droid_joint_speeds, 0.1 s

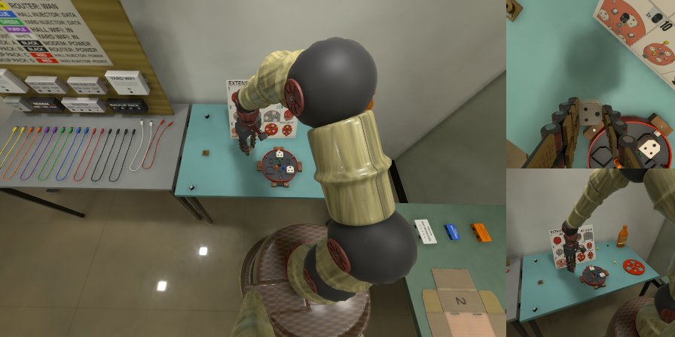R joints -18 10 35 95 0 39 -20, 531 166 99, 0 0 -100, 62 -78 0, 30. Torso joints 76. Base. Camera 40 188 860, 45 -4 -89, -8 -100 0

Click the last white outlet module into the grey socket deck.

[0.26, -0.39, 0.15, 0.48, 0.00, -0.23, -1.66, 0.87, 0.000, 0.000, 0.000, 0.00]
